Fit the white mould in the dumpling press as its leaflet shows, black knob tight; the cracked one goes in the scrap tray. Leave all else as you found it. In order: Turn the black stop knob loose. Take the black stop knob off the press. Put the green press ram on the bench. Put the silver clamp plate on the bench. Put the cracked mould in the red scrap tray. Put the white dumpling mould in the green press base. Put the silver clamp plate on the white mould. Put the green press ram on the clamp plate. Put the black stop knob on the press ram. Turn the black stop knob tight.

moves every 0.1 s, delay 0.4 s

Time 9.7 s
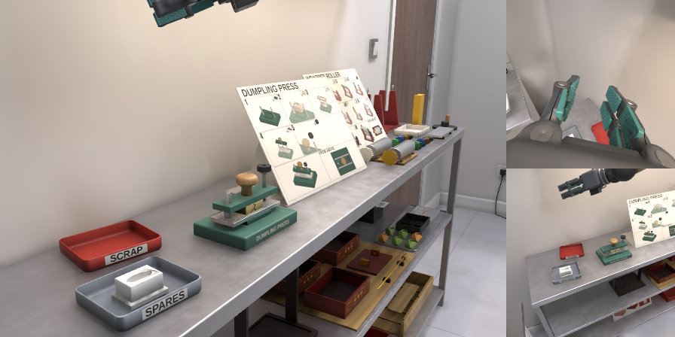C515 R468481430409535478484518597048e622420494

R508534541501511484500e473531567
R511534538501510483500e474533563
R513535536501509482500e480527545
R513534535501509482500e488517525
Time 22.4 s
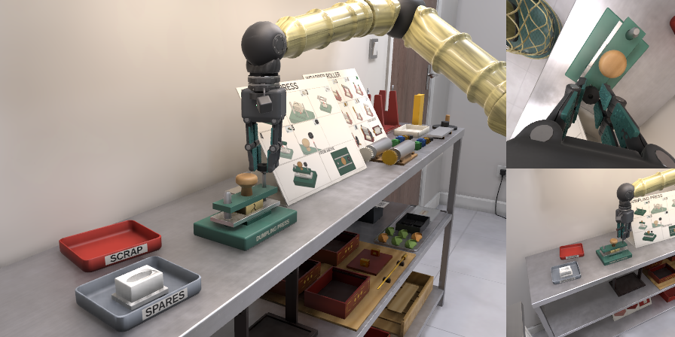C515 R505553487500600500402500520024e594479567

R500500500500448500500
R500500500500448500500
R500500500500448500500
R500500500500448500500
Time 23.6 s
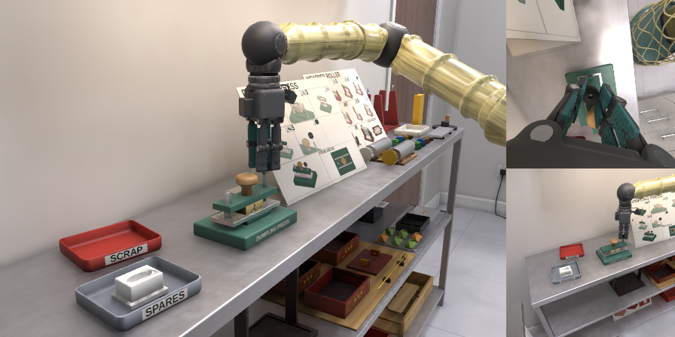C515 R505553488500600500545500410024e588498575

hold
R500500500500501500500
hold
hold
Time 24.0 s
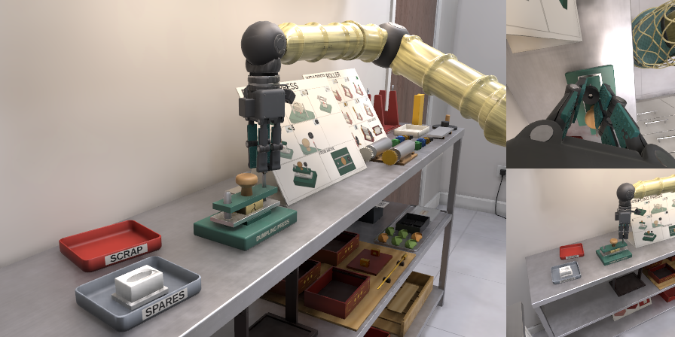C515 R505553488500600500546500411024e588498575

R500500499500505500500
R500500499500524500500e501497499
R501500499500543500500
R500500499500551500500
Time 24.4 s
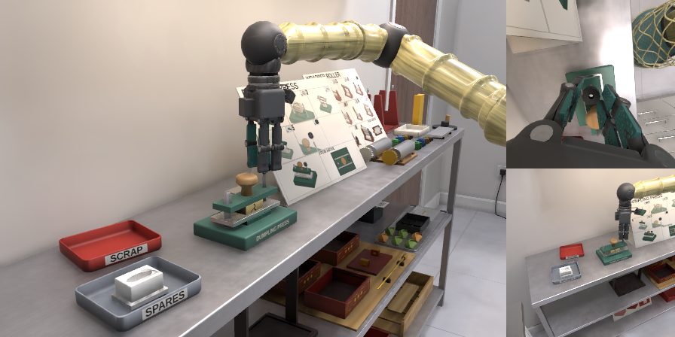C515 R505553488500600500546500411035e588498575

R500499499500553500500
R500499499500553500500
R500499500500552500500
R501500500500552499500
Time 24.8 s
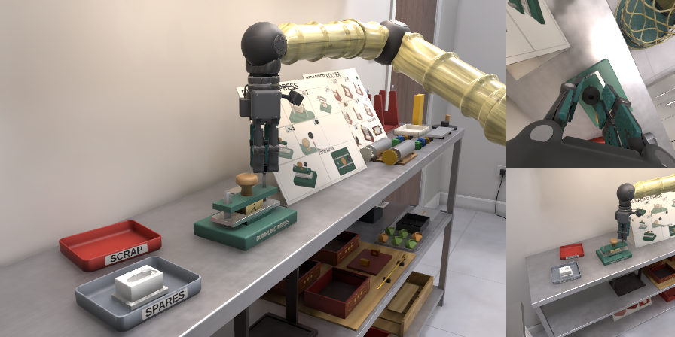C515 R505553488500600500503500400035e589496574

R500500499500553500500
R500499499501552500500e503486494
R500499499501552500500
R500500500500552500500
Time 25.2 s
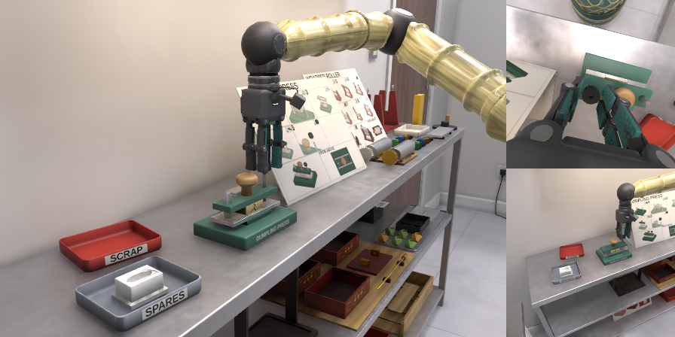C515 R505553488500600500431500428035e591490572

R500499500500552500500
R501499500500552500500
R500499499500553500500
R500499499501553500500
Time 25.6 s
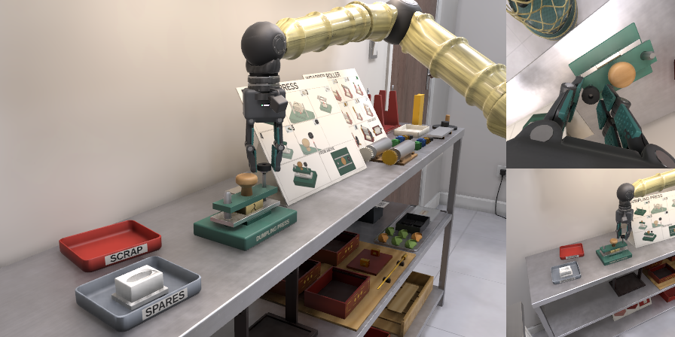C515 R505553488500600500400500499035e593483569

R500499499501553500500
R500500499500554500500
R500500500500555500500
R500499500500555500500
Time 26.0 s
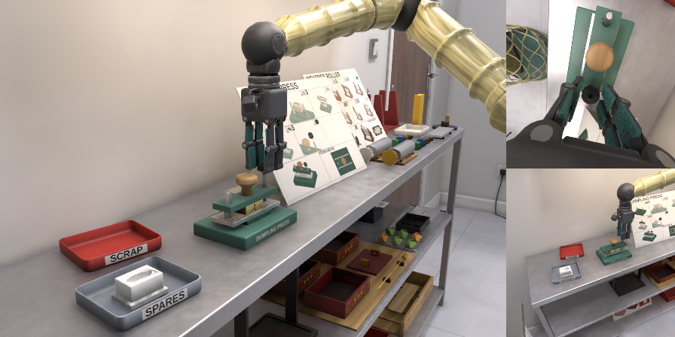C515 R505553488500600500430500571035e595475565

R500499499501555500500
R500499500501555500500
R500499500500555500500
R500499499500555500500
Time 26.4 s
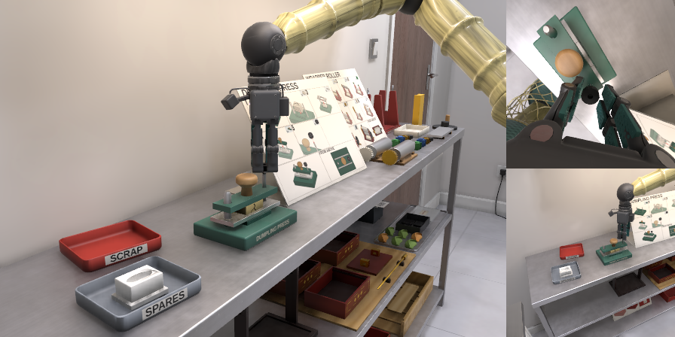C515 R505553488500600500504500600035e597465558

R500499499501555500500
R500499499501555500500
R500499500500554500500
R500500500500555500500
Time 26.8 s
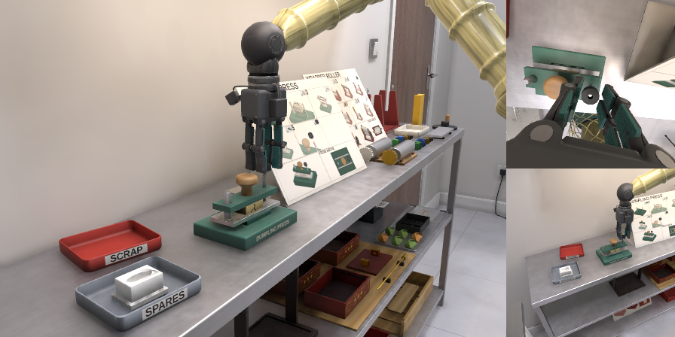C515 R505553488500600500577500564035e600454549

R500500500500555500500
R500499499501544500500
R500499499501522500500
hold
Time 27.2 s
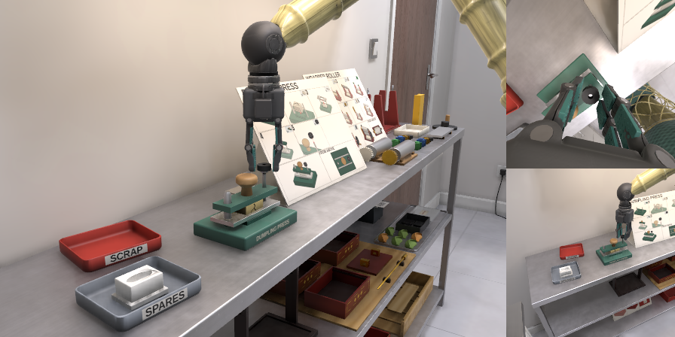C515 R505553488500600500599500486035e602442534

hold
R501500500500500500465
hold
hold
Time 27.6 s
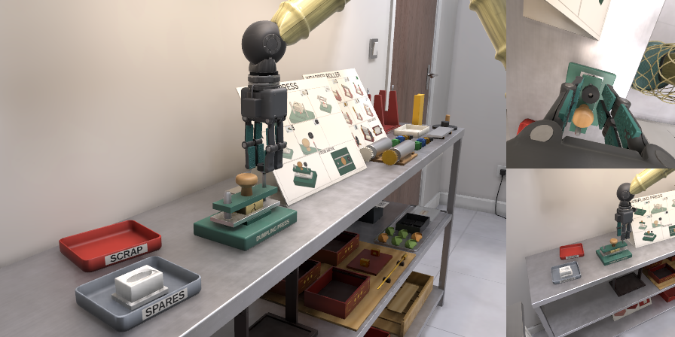C515 R505553487500600500579500439035e603434519

hold
R500500500500489500500
R500500500500467500500
R500500500499451500500
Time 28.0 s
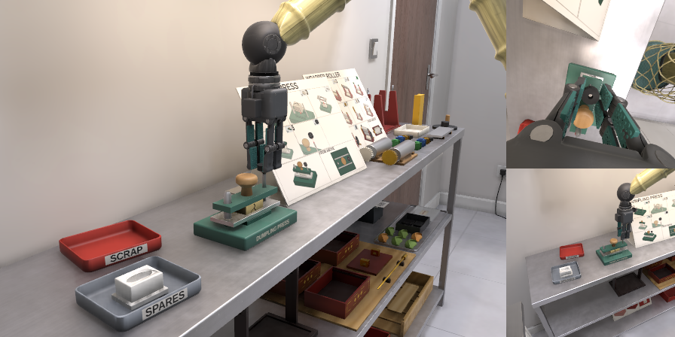C515 R505553488500600500579500439027e603434519

R500500500499446500500
R500500499499445500500
R500500499499444500500
R500500499499445500500
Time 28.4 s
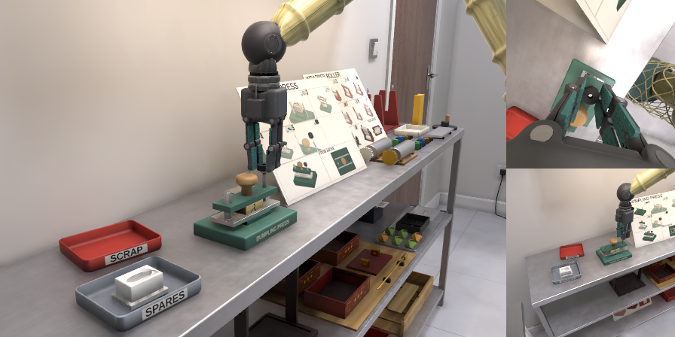C515 R505553488500600501594500467027e603437525

R500500499499445500500
R500500499499445499500
R500500500499445499500
R501500500499445500500
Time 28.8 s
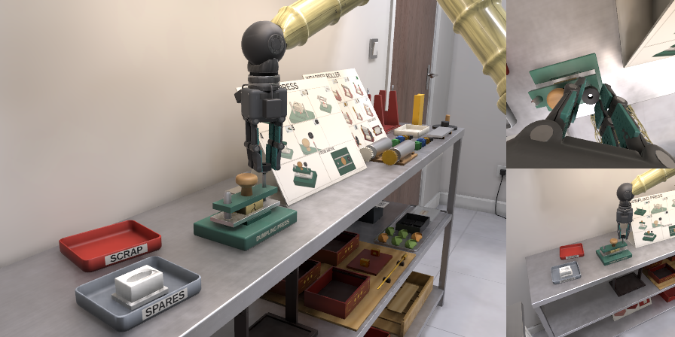C515 R505553488500600501588500548027e601448542

R501500500499445500500
R501500500499445500500
R501500500499445500500
R501500500499446499500
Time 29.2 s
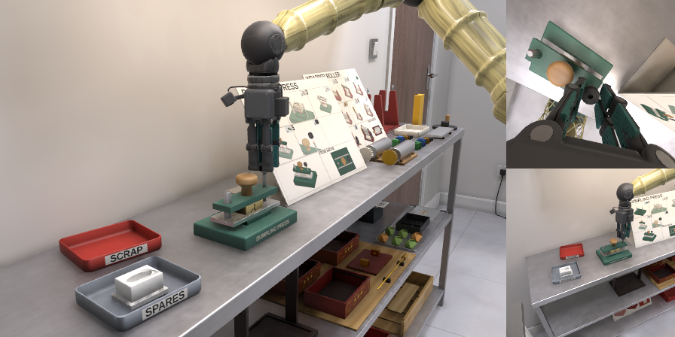C515 R505553488500600501523500597027e598461555

R501500500499447499500
R501500500499448499500
R501500500499447499500
R501500500499447499500
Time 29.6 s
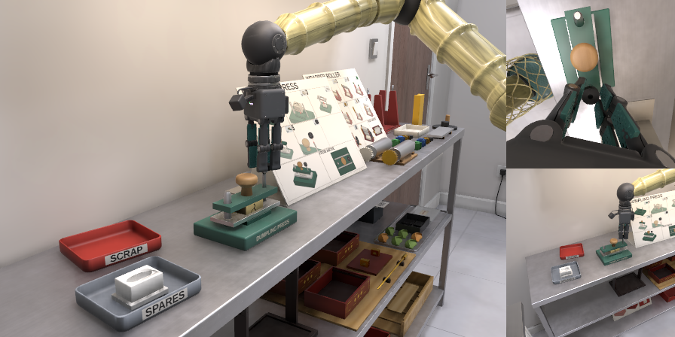C515 R505553487499600501444499583027e596471563

R500500500500448499500
R500500501500448500500
R500500501500448500500
R500500501500448499500
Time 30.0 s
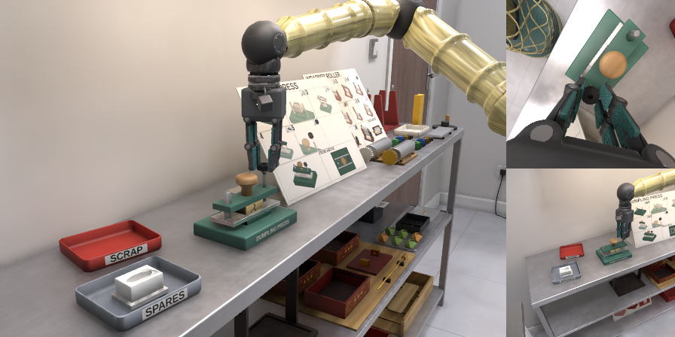C515 R505553487499600500401499517027e594480568

R500500500500448500500
R500500500500447500500
R500500500500448500500
R500500500500448500500
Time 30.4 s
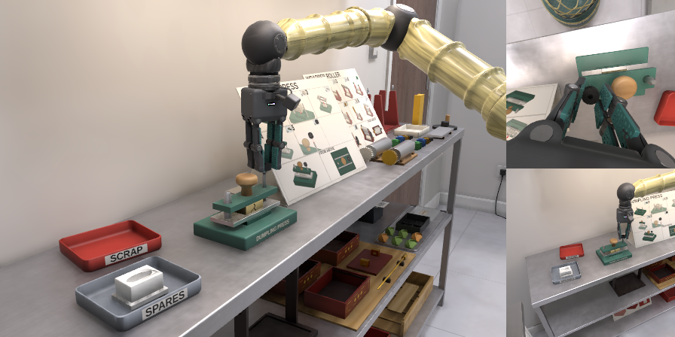C515 R505553487500600500419500442027e592487571

R500500500500447500500
R500500500500448500500
R500500500500463500500e496514504
R500500500500485500500
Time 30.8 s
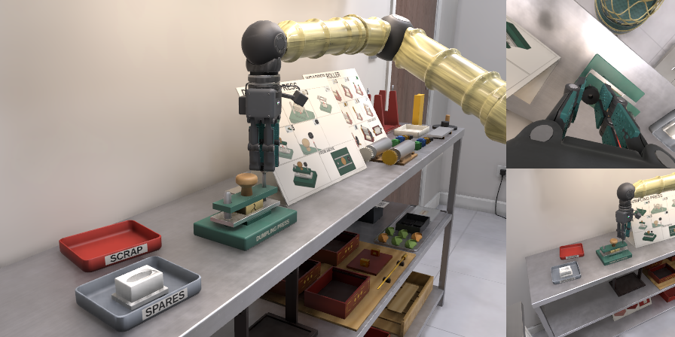C515 R505553487500600500484500401027e590493573

hold
R500500500500500500500
R500500500500500500510
R500500500500500500508
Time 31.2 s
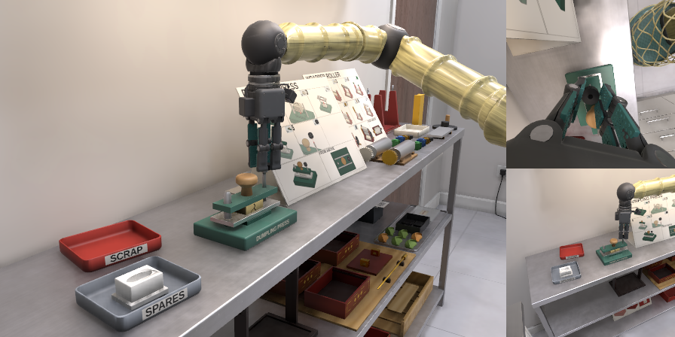C515 R505553488500600500545500411027e588499575

hold
hold
R500500499500501500500
R500500499500516500500
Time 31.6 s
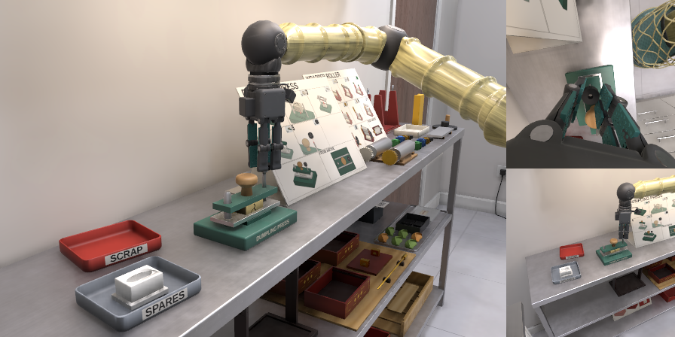C515 R505553488500600500546500411033e588500575

R500500499500537500500
R500499499500549500500
R500499499500552500500
R500499500500552500500
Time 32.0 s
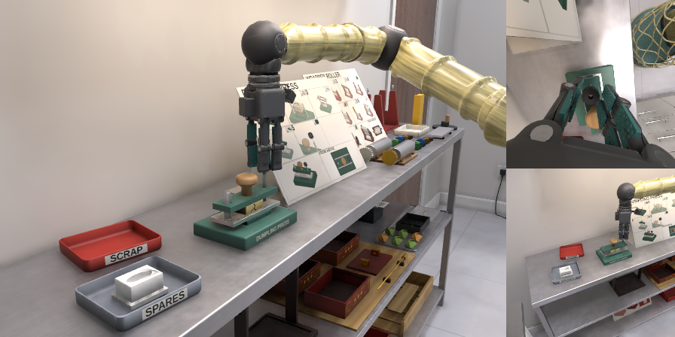C515 R505553488500600500543500409035e588500575

R500500500500552500500
R500500499500552500500
R500499499501552499500
R500499499500553499500
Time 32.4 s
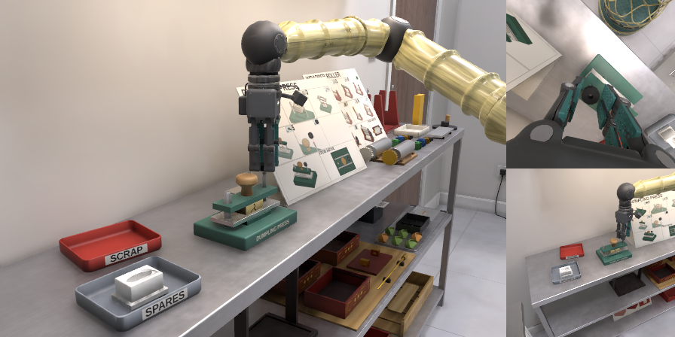C515 R505553488500600500471500404035e589494574

R500499500500552500500
R501500500500552500500
R500500500501552500500
R500499499501552500500e504484492
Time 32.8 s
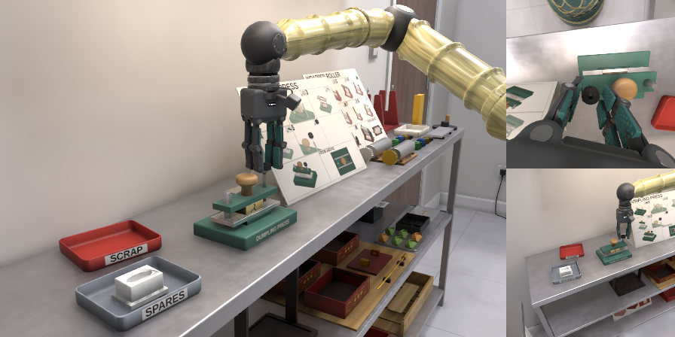C515 R505553487500600500412500453035e591487571

R500499499500553500500
R500500500500553500500
R500499500501553500500
R500499499501554500500
